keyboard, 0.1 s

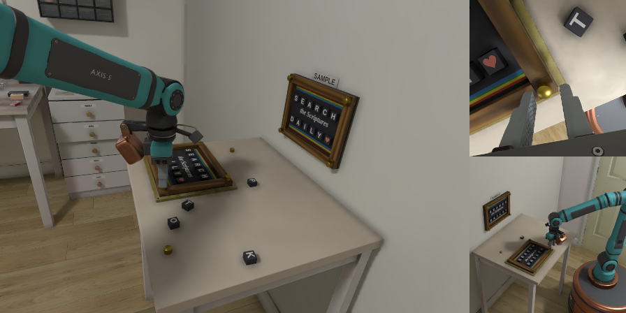R -152 408 645, 0 100 0, 15 0 -99, 28. Camera 1246, 4 45 89, 100 -9 0

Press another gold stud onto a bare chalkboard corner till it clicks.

> d6 f1 s21
